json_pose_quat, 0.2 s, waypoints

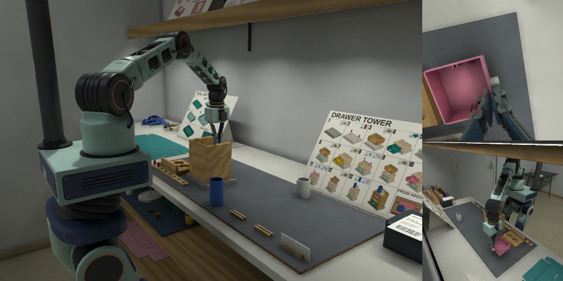R 599 336 74, 1 0 -100, 100 6 1, 2. Base. Camera -213 -849 466, 53 81 -24, 83 -55 -1
{"arm": {"position": [0.599, 0.336, 0.074], "rotation": [0.005, 0.687, 0.726, 0.001], "gripper": 0.002}, "base": [0.000, 0.000, 0.000]}

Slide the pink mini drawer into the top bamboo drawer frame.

{"arm": {"position": [0.615, 0.313, 0.118], "rotation": [0.005, 0.691, 0.723, 0.001], "gripper": 0.000}}
